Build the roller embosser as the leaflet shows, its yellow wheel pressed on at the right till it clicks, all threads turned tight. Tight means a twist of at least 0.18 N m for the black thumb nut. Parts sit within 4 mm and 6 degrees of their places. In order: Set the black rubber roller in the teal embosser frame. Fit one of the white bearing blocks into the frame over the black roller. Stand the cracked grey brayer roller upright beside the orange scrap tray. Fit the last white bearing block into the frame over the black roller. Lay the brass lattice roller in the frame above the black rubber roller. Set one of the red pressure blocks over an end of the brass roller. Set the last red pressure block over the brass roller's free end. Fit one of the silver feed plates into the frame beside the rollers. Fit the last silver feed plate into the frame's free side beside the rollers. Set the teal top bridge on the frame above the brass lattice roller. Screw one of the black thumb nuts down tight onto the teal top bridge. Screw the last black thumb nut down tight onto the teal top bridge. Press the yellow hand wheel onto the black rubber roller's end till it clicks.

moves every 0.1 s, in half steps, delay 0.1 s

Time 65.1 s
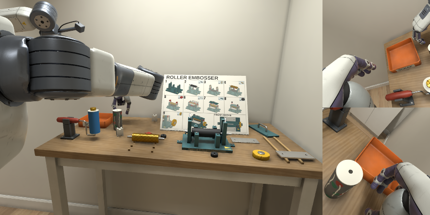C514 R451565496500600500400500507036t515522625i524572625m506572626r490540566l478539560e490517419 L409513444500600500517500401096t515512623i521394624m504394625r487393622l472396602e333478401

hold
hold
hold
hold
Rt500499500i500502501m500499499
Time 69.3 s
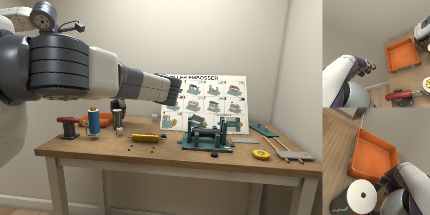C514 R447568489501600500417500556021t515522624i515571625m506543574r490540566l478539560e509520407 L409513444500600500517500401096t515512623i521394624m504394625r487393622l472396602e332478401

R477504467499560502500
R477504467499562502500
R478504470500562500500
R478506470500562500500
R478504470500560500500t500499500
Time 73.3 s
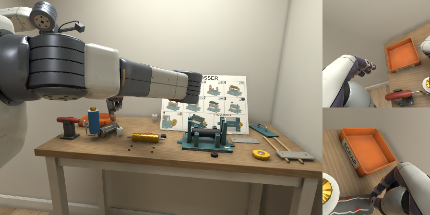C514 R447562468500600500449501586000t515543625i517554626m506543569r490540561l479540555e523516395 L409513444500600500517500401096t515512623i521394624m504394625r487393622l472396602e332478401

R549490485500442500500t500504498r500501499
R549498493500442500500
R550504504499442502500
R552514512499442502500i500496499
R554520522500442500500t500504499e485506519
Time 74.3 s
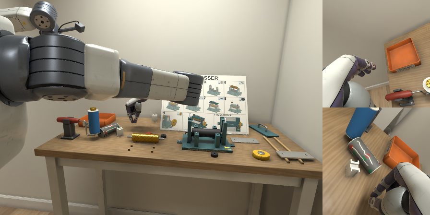C514 R471569473499600500401499511000t515542624i516554626m506543569r490541561l478540555e522518396 L409513444500600500517500401096t515512623i521394624m504394625r487393622l472396602e333478401

R505526503
Ri501497499
R500502500
Rt500504499
hold
Rt500503499
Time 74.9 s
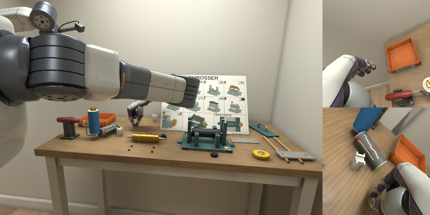C514 R472573473499600500400500507000t515542624i517554626m506543569r490541561l478540555e519520398 L409513444500600500517500401096t515512623i521394624m504394625r487393622l472396602e333478401

Rt500497500i499503500m500500501r500500501l500500501
Rt500486500i499512500m500500504r500500502l500500502
Rt500480500i498518500m500500505r500501504l500500503
Rt500483500i499516500m500500504l500500502
Rr500500502l500500502
Rr500499501
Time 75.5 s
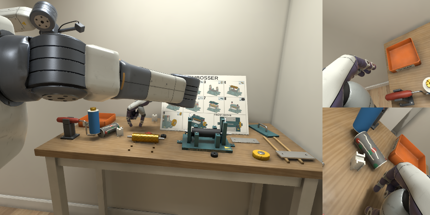C514 R472573473500600500400500507021t515522624i515572626m507543574r490542565l478540558e519520398 L409513444500600500517500401096t515512623i521394624m504394625r487393622l472396602e332478401

Rr500499501
Rr500499501l501499501
Ri500499500
R500498500t500501500
R500482500
R500462500i500499500
R500450500
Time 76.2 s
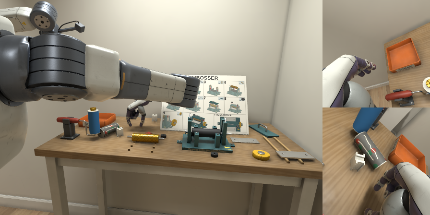C514 R472570473499600499400500507022t515522624i515572626m507543574r490540566l479539559e520519398 L409513444500600500517500401096t515512623i521394624m504394625r487393622l472396602e332478401

R500446500
R500450500
R500460500
R500476500
hold
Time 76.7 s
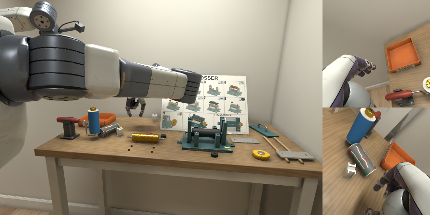C514 R472558473499600500400500507021t515522624i515572626m507543574r490540566l479539559e520515398 L409513444500600500517500401096t515512623i521394624m504394625r487393622l472396602e332478401

hold
hold
Rt500499501i500502500m500500501
Rt500492502i501510502m499501510
Rt500480502i501521501m498515535
Rt500472499i504524499m497543547
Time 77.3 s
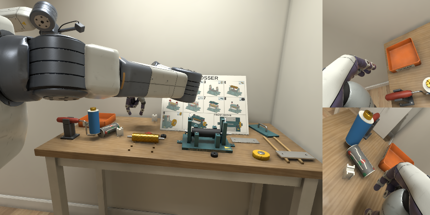C514 R472558473499600500400500507030t515516626i516579627m506543581r490540566l479539559e520515398 L409513444500600500517500401096t515512623i521394624m504394625r487393622l472396602e332478401

Rt500475497i506521497m499557536
Ri507513497m502542514
Rm503523501
Rm502510500
Ri500501500
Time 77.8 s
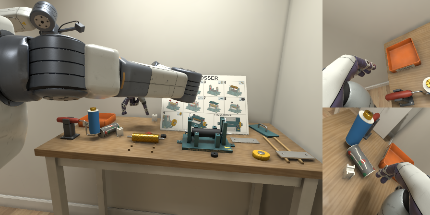C514 R472558473499600500400500507096t515488623i524605624m506603625r490540566l479539559e520515398 L409513444500600500517500401096t515512623i521394624m504394625r487393622l472396602e332478401

Rm500502500
hold
hold
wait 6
R500500500500512500500t500512501i500490501m500493500e510492490
R500498500500526500500t500517501i500484501m500488500
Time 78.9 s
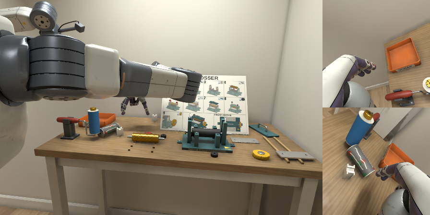C514 R472558473500600499400500510096t515491624i523603625m506605625r490540566l479539559e521515398 L409513444500600500517500401096t515512623i521394624m504394625r487393622l472396602e332478401

R500498500500542500500t500515501i500486501m500488500
R501502498500550500500t500513500i500488500m500488500
R501502498502554501500t500513500i500488500m500488500
R500500500502556501500t500512500i500489500m500488500
R500500500500556500500t500511500i500488500m500488500
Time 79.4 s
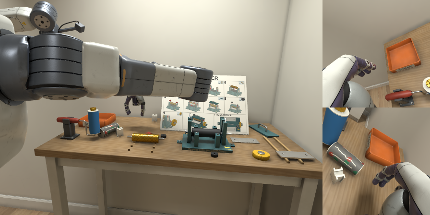C514 R472558473500600500414500551053t515514624i523580625m506584625r490540566l479539559e528513389 L409513444500600500517500401096t515512623i521394624m504394625r487393622l472396602e332478401

R500500500500556500500t500503500i500495500m500488500
R500502500500556500500t500502500i500495500m500495500
R500502500500558500500t500502500m500496500
R500500500502558501500t500501500i500498500m500499500
R498500499500556500500t501506499i500496499m500495499r500500499l500500499e505488496
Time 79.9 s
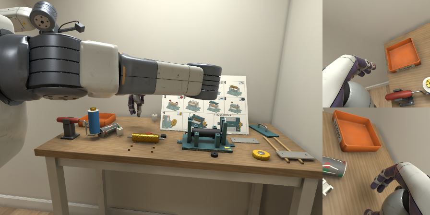C514 R473558473500600500451500587038t515520624i523572626m506573625r490540566l479539559e532511385 L409513444500600500517500401096t515512623i521394624m504394625r487393622l472396602e332478401

R500502500500556500500t500502500i500499500m500499500r499500500l500499500
R499500502500558500500i500501500r500500501l500500501
R500506500500556500500r500500501l500500501
R500512500500552500500
R500526500500534500500
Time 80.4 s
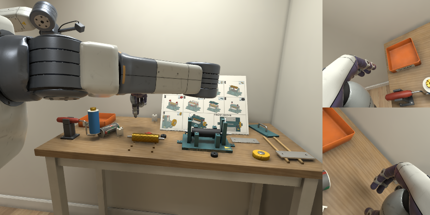C514 R473559473500600500494500600035t515522624i523571625m506572625r490540567l478539560e531510386 L409513444500600500517500401096t515512623i521394624m504394625r487393622l472396602e332478401

R498536499500518500500
R498528499
hold
hold
hold
R491488491500492500500
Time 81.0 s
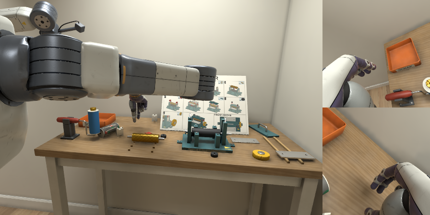C514 R472565473500600500506500600035t515522624i523572625m506572625r490540567l478539560e529513388 L409513444500600500517500401096t515512623i521394624m504394625r487393622l472396602e333478401

R480478482500482500500
R462482466500468500500
R446496453500456500500
R440504447500450500500
R445506450500452500500
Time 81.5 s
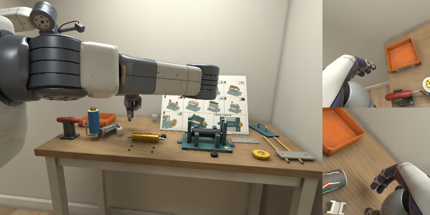C514 R463562465500600500480500598035t515522624i523572625m506572625r490540567l478539560e531512385 L409513444500600500517500401096t515512623i521394624m504394625r487393622l472396602e332478401

R461514463498466499500
R477522479498482499500
R489516492499492502500
hold
hold
